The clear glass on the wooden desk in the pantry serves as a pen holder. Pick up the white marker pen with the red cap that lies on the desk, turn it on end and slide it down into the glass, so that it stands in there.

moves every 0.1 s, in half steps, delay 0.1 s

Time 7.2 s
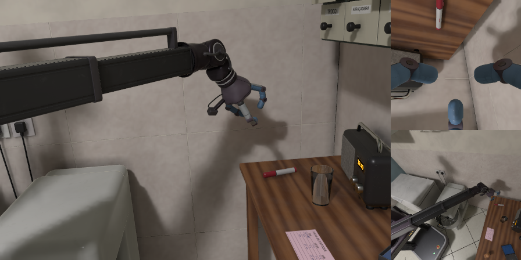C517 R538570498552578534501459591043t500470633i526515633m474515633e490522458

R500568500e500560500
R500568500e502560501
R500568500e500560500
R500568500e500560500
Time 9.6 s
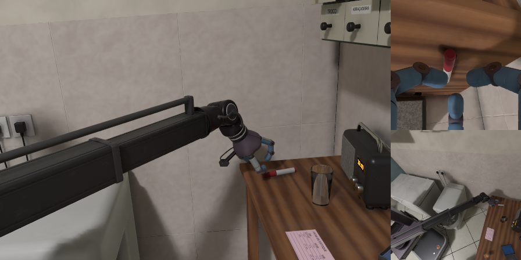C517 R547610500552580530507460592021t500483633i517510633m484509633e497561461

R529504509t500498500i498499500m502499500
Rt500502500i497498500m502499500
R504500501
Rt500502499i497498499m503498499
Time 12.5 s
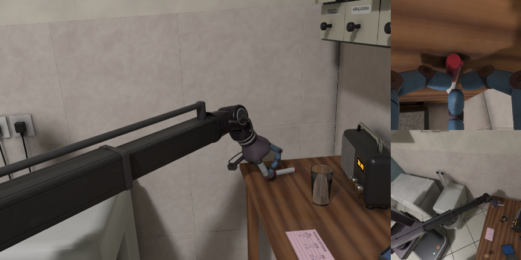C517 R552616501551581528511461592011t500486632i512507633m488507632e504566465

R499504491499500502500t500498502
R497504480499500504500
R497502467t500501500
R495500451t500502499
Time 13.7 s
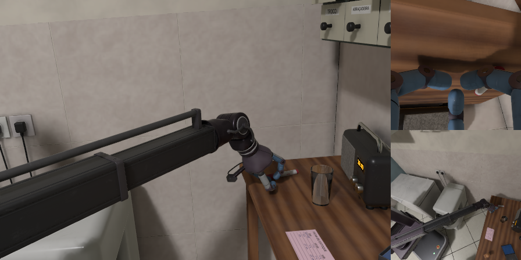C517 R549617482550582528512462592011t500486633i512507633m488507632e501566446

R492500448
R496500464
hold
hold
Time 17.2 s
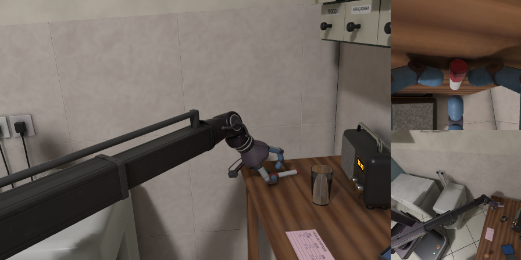C517 R553617497560576525508463592029t500477633i520511633m480511632e500571462

R500510500
R500500500e500500500
hold
Rt500497501
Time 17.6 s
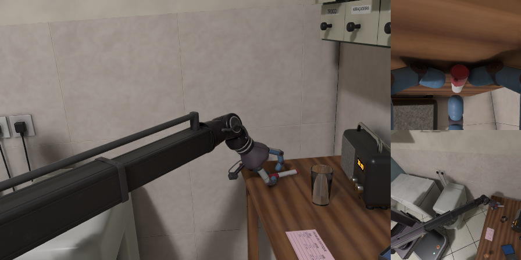C517 R553618496560576524508464593028t500479632i520511633m480511632e500572462

hold
Rt500498501
hold
Rt500504501i496498500m504498500
Rt500505500
Rt500505500i495497500m504498500
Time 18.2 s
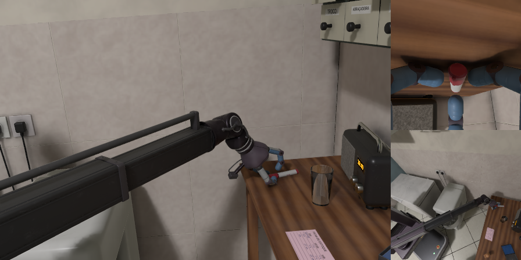C517 R553618497560576525508463593028t500478633i520511633m481511632e500572463

Rt500504500i495497500m504498500
Rt500503500m504498500
Rt500499500i498499499m501500500
Rt500502498i496497496m503498498
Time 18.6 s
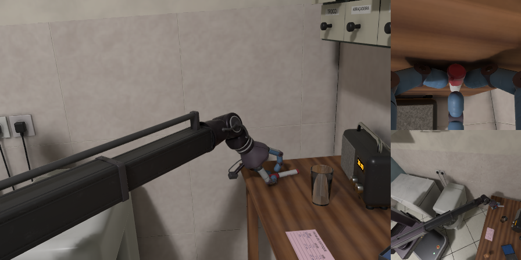C517 R553618497560576525508463593018t500482633i515509634m486508632e500572462

Rt500504496i493495494m505497496
R500498496t500506495i493495494m506496495
R498498489t500507496i493493496m506497497
R497498475t500507496i495492496
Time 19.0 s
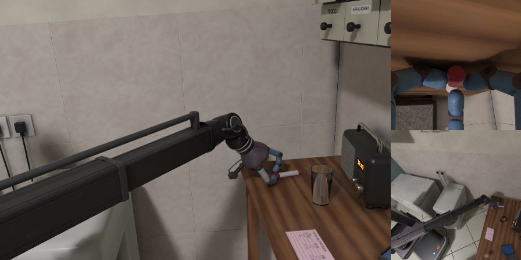C517 R553618497560576525508463592014t500482632i512510631m490506629e500572462

R493500461i497491497
R492500448m500499500
R491500439
R491498433t500508495i498490497
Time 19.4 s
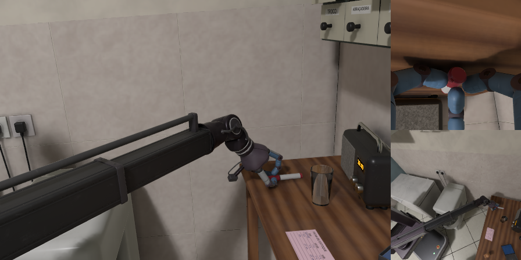C517 R552618492560576525508463592011t500482633i510510632m494504628e499572458

R491500428
R489500427
R489500432
R490500436i498489495
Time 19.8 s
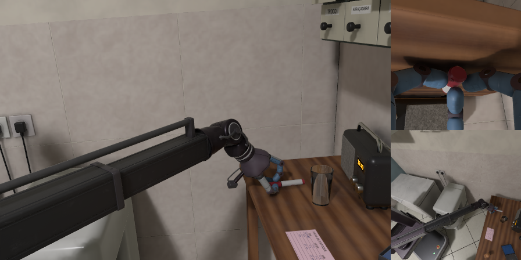C517 R551618481560576525508463592011t500482633i511510633m493503628e497572447

R493500446
R494500459
R496500477
hold
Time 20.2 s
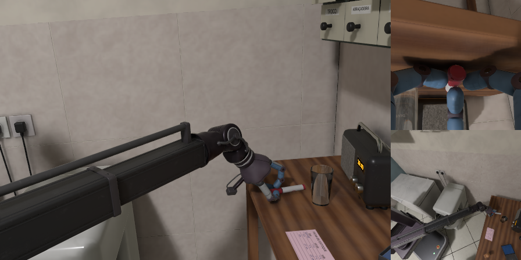C517 R549618471560576525508463592012t500482633i513509633m493503628e495572438

hold
hold
R500496500501500498500t500506496i494494496
R500494500501500496500t500503498i498497498
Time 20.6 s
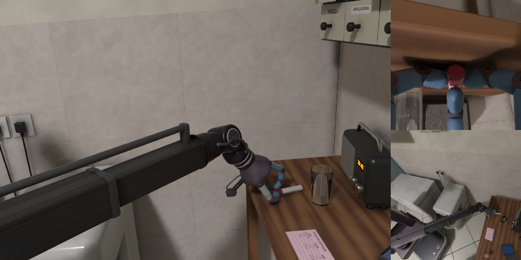C517 R549618470560576525508463592012t500482633i514509633m493503628e494572437

Rt500499500i501500500
Ri501500500m499501500
Rt500497500i502501500m498501500
Rt500497500i503502500m496502501
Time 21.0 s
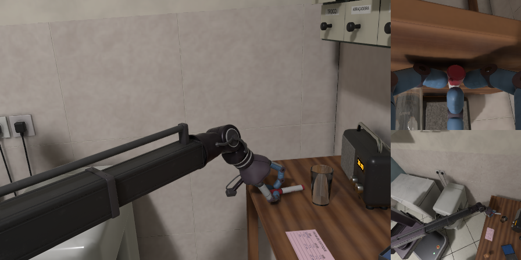C517 R549618470561575525508462592013t500482633i515509633m493503628e494572437

Rt500493500i507504500m489507503
Rt500489500i510506499m484510503
Rt500492500m486509503
Rm490506502
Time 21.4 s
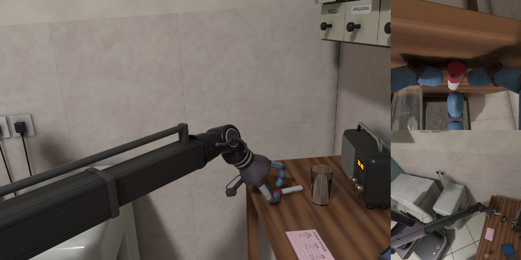C517 R549618470562575525508462592029t500475633i521512633m484509630e494572437

R501494498i502501500
R501482498e500482500
R501462498e498464499
R500444500e496450499
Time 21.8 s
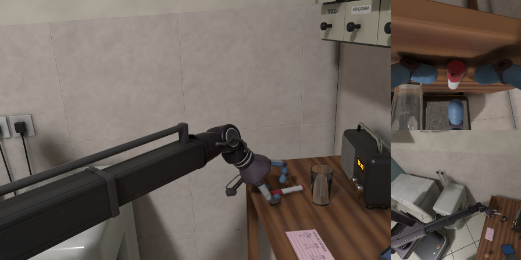C517 R549617470562575525508462592043t500470633i526515632m475515632e494571437

R500432500e496440499
R500432500e496438499
R500440500e500438500
R500456500e502454501
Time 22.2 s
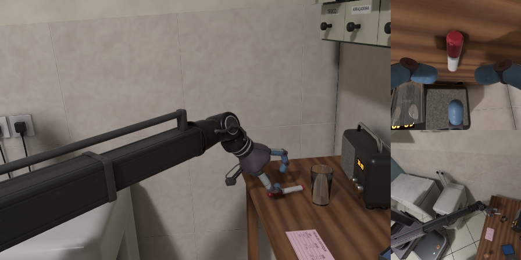C517 R549608470562574526508462592043t500470633i526515632m475515632e493562437

hold
hold
hold
hold
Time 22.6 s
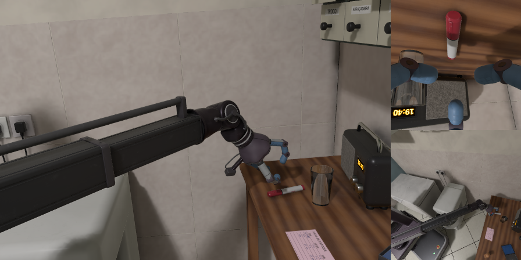C517 R549602470561575525508462592043t500470633i526515632m475515632e494556437

R497504497504506506500
R494510493508514512500
R489514489513524518500
R488518487516530521500
R485520488519534524500
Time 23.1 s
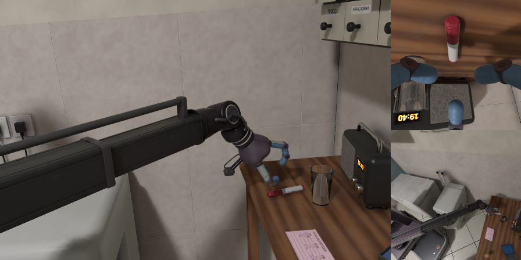C517 R548604469559577524515460590043t500470633i526515632m474515632e494556437

R487520489518534526500
R486520491518536526500
R488520491518536526500
R489520494516536525500
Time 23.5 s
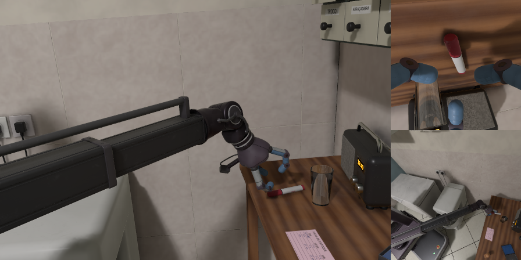C517 R546607468553582522537455581043t500470633i526515632m474515632e496556436

R491520495515536527500
R493520497514536526500
R494520500513536528500
R495520502511536528500
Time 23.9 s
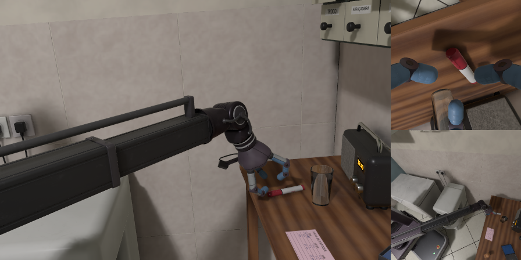C517 R544610467545587519559455567043t500470633i526515632m474515632e499556437

R497520503508536529500
R499520504506536530500
R500518506503536531500
R503518508501534532500
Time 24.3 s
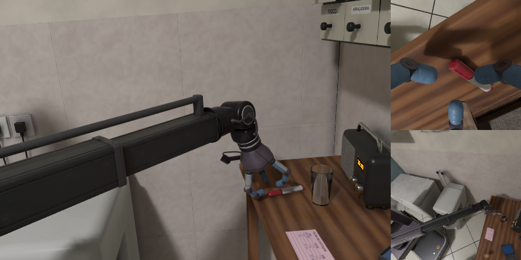C517 R543614467534593516577462551043t500470633i526515632m474515632e504557439

R505516508498532533500
R509516510494528534500
R510514508492526533500
R510510508492520527500
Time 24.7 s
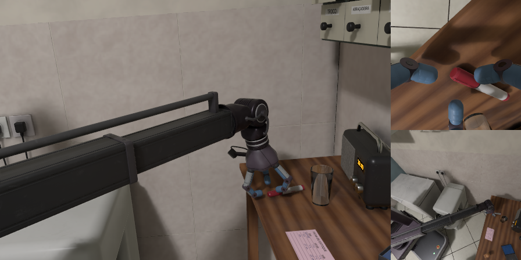C517 R543616468520597511591478536043t500470633i526515632m474515632e513556444

R509506505492514521500
hold
hold
hold
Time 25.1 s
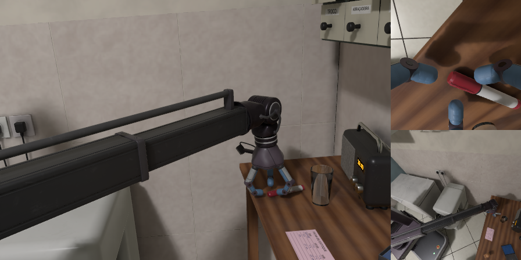C517 R544618469507600505596492528043t500470633i526515632m474515632e521557449

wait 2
R502500501
R500502500
R500504500
R500508500
R500510500
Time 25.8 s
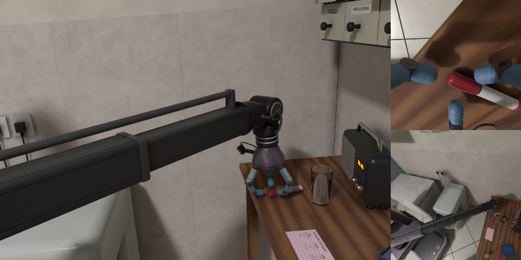C517 R544618469507600505596492528043t500470633i526515632m474515632e522557449

R500512500
R500512500
R500512500
R500512500
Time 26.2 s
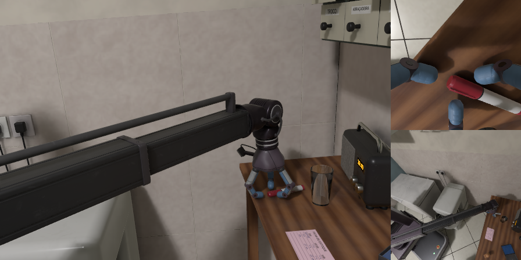C517 R544620469507600505596492528043t500470633i526515632m474515632e522559449

R500512500
R500512500
R500498500e500498500
hold
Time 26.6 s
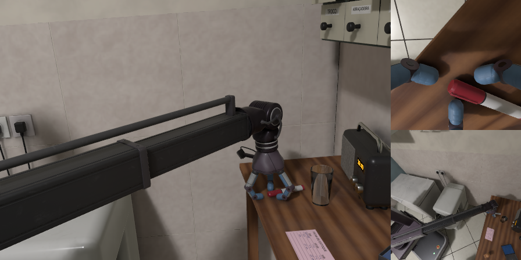C517 R544622469507600505596492528043t500471631i526515632m474515632e522560449

Rt500498502
Rt500498502
Rt500499501
Rt500504500i498499500m501499500
Rt500509499i494496500m506496500
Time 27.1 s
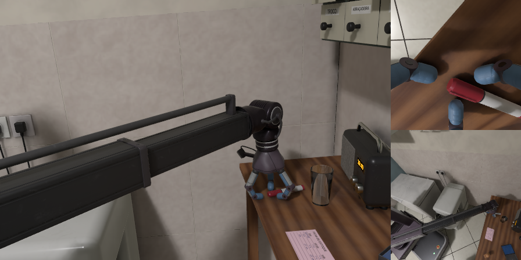C517 R544621469507600505596492528044t500470633i526515632m474515632e522560449

Rt500513499i490494500m510494500
Rt500511500i490494500m510494500
Rt500508500i491495500m509495500
Rt500499499i497498498m503499498
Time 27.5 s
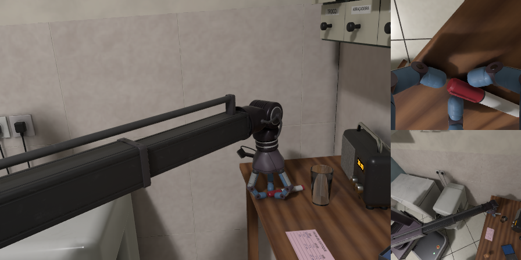C517 R544621469507600505596492528027t500480632i519511633m481511632e522560449

Rt500502497i493496495m507496495
Rt500505495i489494491m511494491
Rt500507495i488493491m512494491
hold
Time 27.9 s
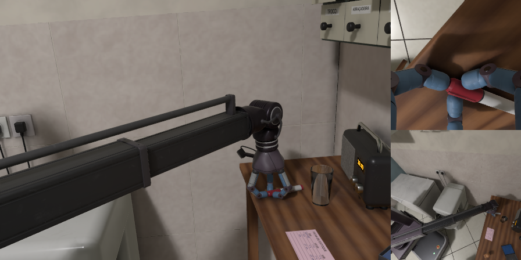C517 R544621469507600505596492528016t500484630i514507631m485507631e522560449

Rt500505497i489495493
Ri489496493
hold
hold
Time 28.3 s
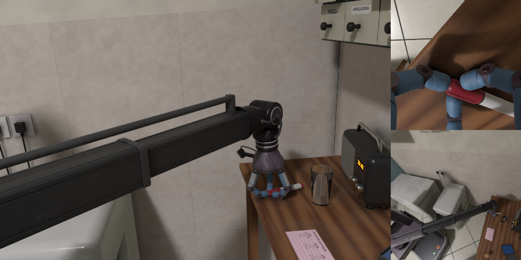C517 R544621469507600505596492528015t500485630i514506630m485507631e522560449

R500496500
R500486500e500486500
R500470500e500472500
R500460500m512496492e500462500
R500464500i489497494e500464500
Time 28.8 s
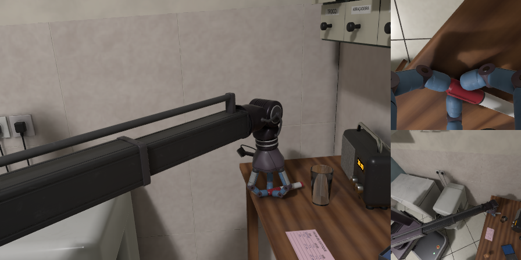C517 R544620469507600505596492528014t500486629i514506630m485506631e522558449

Rt500502499
Ri489498494m511497493
hold
hold
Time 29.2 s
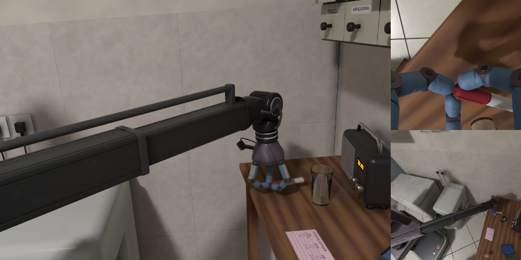C517 R544615469507600505596492528011t500489627i513504629m485504630e522554449

hold
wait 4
R506498502508506501500
R509496504518512504500
R514494508527520508500
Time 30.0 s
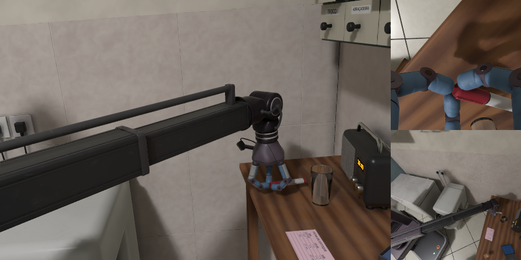C517 R544615469507600505596492528010t500489628i513503629m485504630e522554449

R514490509534524511500
R512486513537528514500
R511482515537528514500
R509478516538528519500
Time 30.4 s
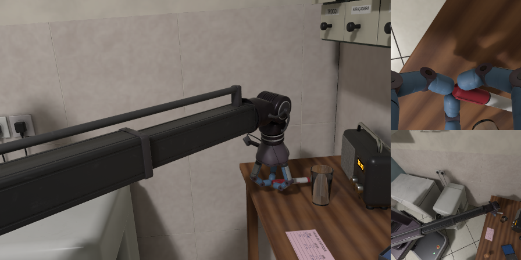C517 R546614471503598521599494514010t500489628i513503629m485504630e525554442

R506476519535528520500
R504472519536528522500
R504468519534530523500
R502466518535528526500
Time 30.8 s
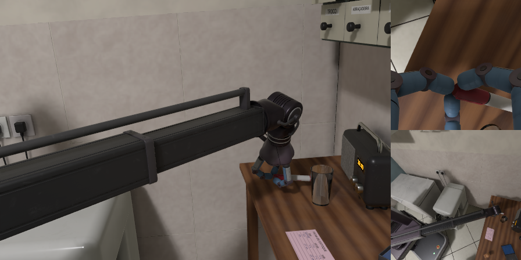C517 R547611474499593538600501500010t500489628i513503629m485504630e529554434

R502462518533528525500
R503460516532528527500
R503456514532528529500
R501454513531526531500
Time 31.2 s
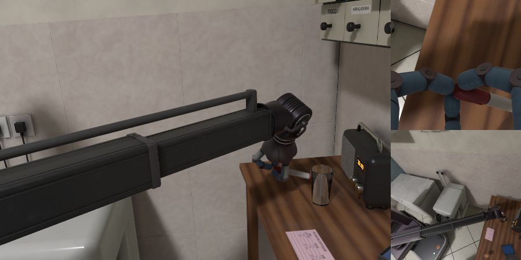C517 R548604478494582557597518484010t500489628i513503629m485504630e531554428

R504452512531524531500
R505450508531524531500
R508450507530524533500
R509448504530524535500
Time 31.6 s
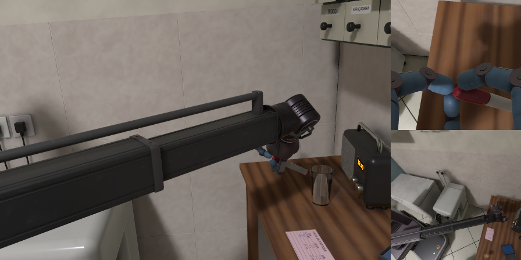C517 R548597481490570571589538476010t500489628i513503629m485504630e534554423

R509446504527524536500
R513446500527524536500
R514444497527522536500
R518444492526522538500
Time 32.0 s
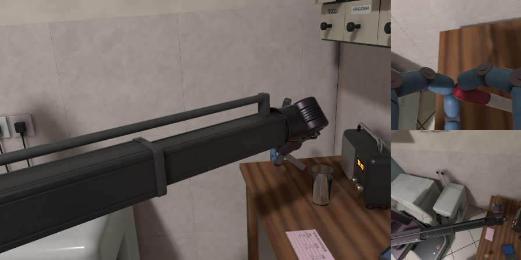C517 R549588482488556582576558472010t500489628i513503629m485504630e536554417

R521444491526522538500
R522444487524522539500
R523446483524520539500
R528448476524520539500
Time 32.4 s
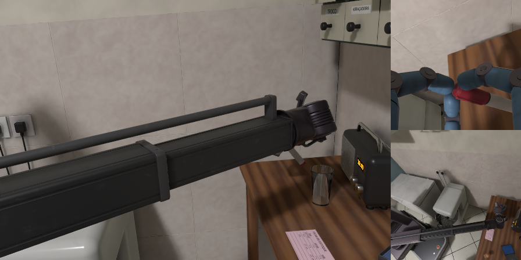C517 R552579481489541591559576473010t500489628i513503629m485504630e538554411

R534448472521520540500
R538452467521522540500
R542456462519522541500
R549460456517524541500
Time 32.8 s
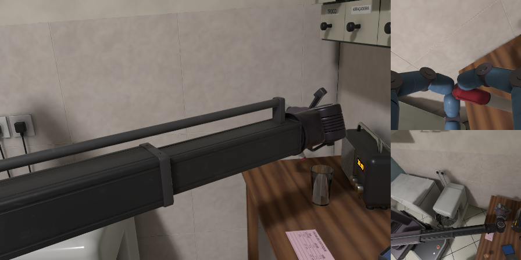C517 R557571477492527596538590478010t500489628i513503629m485504630e541554405

R553466450514524542500
R561476442510526540500
R563486436507526537500
R559494439504524529500
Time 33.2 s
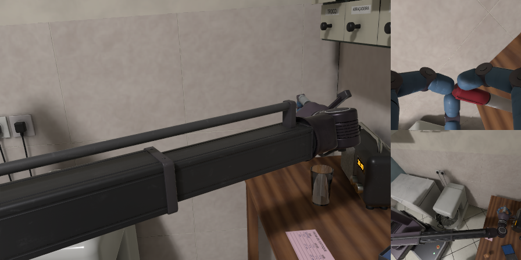C517 R566565469499518598513598483010t500489628i513503629m485504630e544554397

R547500449500520522500
R532502467500514513500
hold
hold
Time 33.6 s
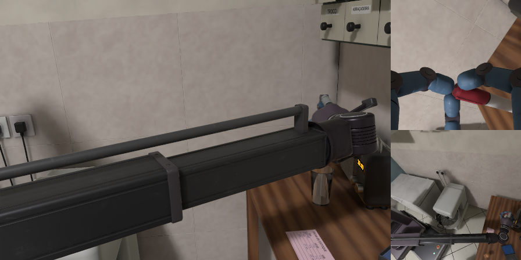C517 R574564460509517598497599483010t500489628i513503629m485504630e547554389

hold
hold
R500504500
R500516500e500514500
R500532500e500532500
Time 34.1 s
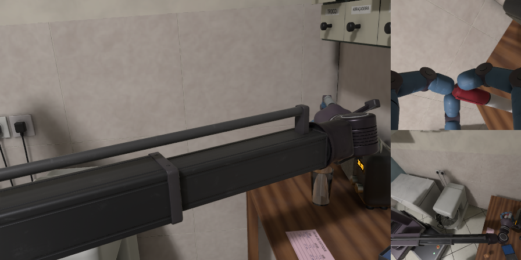C517 R575564460510517598496599483010t500489628i513503629m485504630e547554389

R500552500e500546500
R500566500e500556500
R500572500e499560502
R500574500e499562502
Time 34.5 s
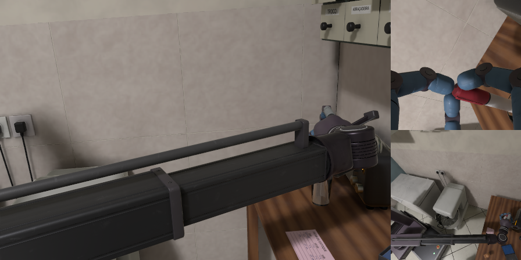C517 R575572460510518598496598482010t500489628i513503629m485504630e547560389

R500570500e500560500
R500566500e500560500
R500566500e500560500
R500560500e500560500
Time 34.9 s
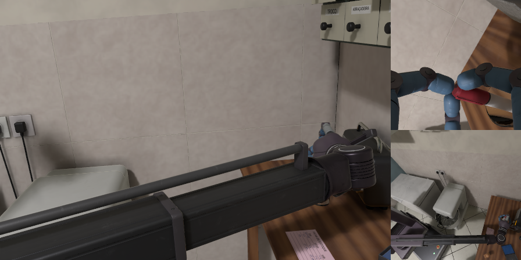C517 R575583460510519598496598481010t500489628i513503629m485504630e547570389

R500548500e499556497
hold
hold
hold
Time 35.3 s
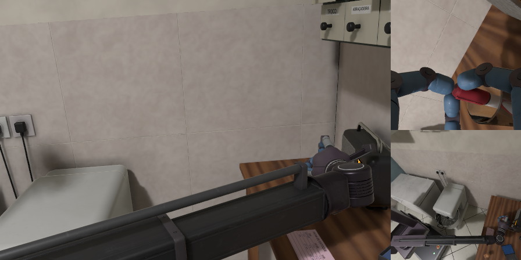C517 R575590460510517598496598483010t500489628i513503629m485504630e547579389

hold
hold
Ri491498495m511497494
Rt500498501i494500497m508499496
Rt500494503i500503501m502502500
